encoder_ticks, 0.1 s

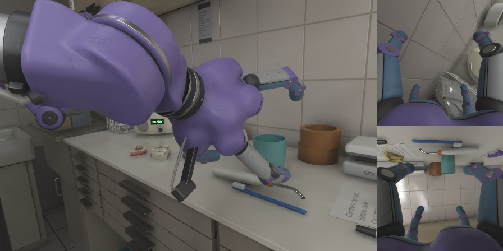R joints -11 77 87 -47 40 51, 654 -545 162, 79 47 -39, -11 73 68, 158, tips 0 -92 179, 86 0 179, 0 86 179, -86 0 179. L joints 24 0 136 46 -128 136, 616 258 331, 84 0 -54, 0 -100 0, 195, tips 0 110 179, 110 0 179, 0 -110 179, -110 0 179. Camera 421 -902 258, 32 93 -21, 94 -34 -6
1925,2922,3041,1513,2498,2627,158,0,-92,179,86,0,179,0,86,179,-86,0,179,2321,2048,3591,2568,591,3592,195,0,110,179,110,0,179,0,-110,179,-110,0,179

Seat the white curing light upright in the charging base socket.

1927,2879,3065,1612,2387,2499,142,0,-84,179,75,0,179,0,75,179,-75,0,179,2321,2047,3590,2568,591,3592,195,0,110,179,110,0,179,0,-110,179,-110,0,179
